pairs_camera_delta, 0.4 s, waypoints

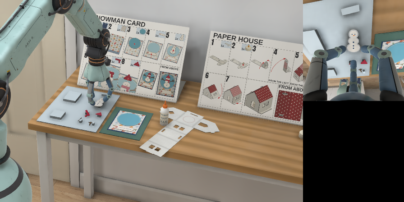R -207 -10 1916, -5 86 50, 61 43 -67, 44, tips 0 -30 146, 26 15 146, -26 15 146. Base. Camera 1014, 5 -86 -50

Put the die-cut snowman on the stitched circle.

position x=+3 y=+13 z=+17 grip=+1 thumb thumb_x=+0 thumb_y=+0 thumb_z=+0 index index_x=-1 index_y=-1 index_z=+0 middle middle_x=+0 middle_y=+0 middle_z=+0 | base forward=+0 left=+0 turn_left=+0.0
